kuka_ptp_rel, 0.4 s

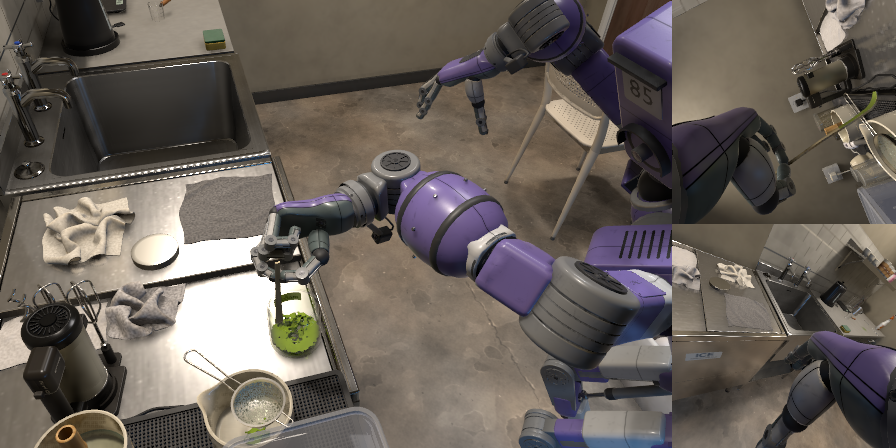R joints 156 13 -71 90 -96 108 -105, 483 36 263, 0 0 -100, 100 0 0, 96, tips 15 -12 123, 21 106 124, 4 106 125, -13 107 122. L joints 9 125 34 101 36 -92 15, 530 533 280, -19 96 -19, -97 -21 -10, 0, tips 18 -38 106, 20 -53 109, 6 -44 63, -10 -43 55. Torso joints 280. Camera 232 894 787, 37 -65 -67, -87 -50 0

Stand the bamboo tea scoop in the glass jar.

L: PTP_REL {A1 -4.38, A2 1.58, A3 1.17, A4 7.64, A5 -2.22, A6 1.70, A7 6.89}
